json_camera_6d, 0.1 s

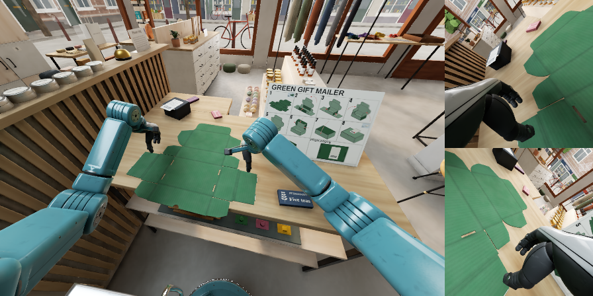R 98 58 580, 8 80 60, 1 -60 80, 52, tips 15 14 124, 21 80 125, 4 81 125. L -299 -12 651, -8 80 60, 1 60 -80, 52, tips 15 -13 124, 21 -80 125, 4 -80 125. Base. Head 8 45. Camera 1327, 0 -71 -71
{"right": {"position": [0.098, 0.058, 0.580], "rotation": [-0.997, 0.059, 0.059, 0.012, -0.602, 0.798], "gripper": 0.052, "thumb": [0.015, 0.014, 0.124], "index": [0.021, 0.080, 0.125], "middle": [0.004, 0.081, 0.125]}, "left": {"position": [-0.299, -0.012, 0.651], "rotation": [0.996, 0.062, 0.057, 0.009, 0.599, -0.801], "gripper": 0.052, "thumb": [0.015, -0.013, 0.124], "index": [0.021, -0.080, 0.125], "middle": [0.004, -0.080, 0.125]}, "base": [0.000, 0.000, 0.000], "head": [0.139, 0.784]}

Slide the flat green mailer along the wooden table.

{"right": {"position": [0.097, 0.063, 0.584], "rotation": [-0.997, 0.058, 0.059, 0.012, -0.602, 0.798], "gripper": 0.052, "thumb": [0.015, 0.013, 0.124], "index": [0.021, 0.081, 0.125], "middle": [0.004, 0.081, 0.125]}, "left": {"position": [-0.299, -0.007, 0.655], "rotation": [0.996, 0.062, 0.057, 0.009, 0.599, -0.801], "gripper": 0.052, "thumb": [0.015, -0.013, 0.124], "index": [0.021, -0.081, 0.125], "middle": [0.004, -0.080, 0.125]}, "base": [0.000, 0.000, 0.000], "head": [0.139, 0.784]}
